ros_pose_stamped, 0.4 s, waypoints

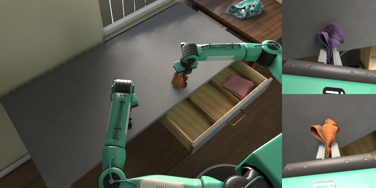R 684 -2 863, 19 -8 -98, -19 -98 4, 12. L 623 376 861, 1 1 -100, -23 -97 -2, 12. Base. Camera 97 578 1842, 50 -27 -83, -50 -87 -2
right_pose: {position: {x: 0.6841, y: -0.0020, z: 0.8629}, orientation: {x: 0.990, y: -0.095, z: 0.097, w: 0.030}}
right_gripper: {position: 0.0116}
left_pose: {position: {x: 0.6234, y: 0.3756, z: 0.8608}, orientation: {x: -0.994, y: 0.113, z: -0.002, w: 0.007}}
left_gripper: {position: 0.0118}
base: {forward: 0.0000, left: 0.0000, turn_left: 0.000}

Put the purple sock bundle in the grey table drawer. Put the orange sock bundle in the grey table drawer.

right_pose: {position: {x: 0.5946, y: -0.0928, z: 0.8524}, orientation: {x: 0.999, y: 0.016, z: 0.029, w: 0.013}}
right_gripper: {position: 0.0064}
left_pose: {position: {x: 0.5651, y: 0.2182, z: 0.8537}, orientation: {x: -1.000, y: 0.016, z: -0.002, w: 0.002}}
left_gripper: {position: 0.0061}
